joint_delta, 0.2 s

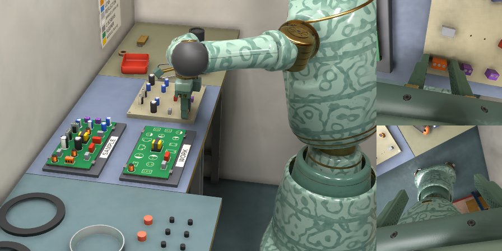R joints 145 36 -89 113 -94 123 -142, 402 -129 301, 0 0 -100, 0 -100 0, 110. L joints 120 55 -118 128 111 -85 108, 433 235 15, 0 0 -100, 21 -98 0, 32. Torso joints 179. Base. Camera -228 1787 953, 33 -80 -51, -92 -39 1

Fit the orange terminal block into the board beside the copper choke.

L499500500498500501499468 B500500500
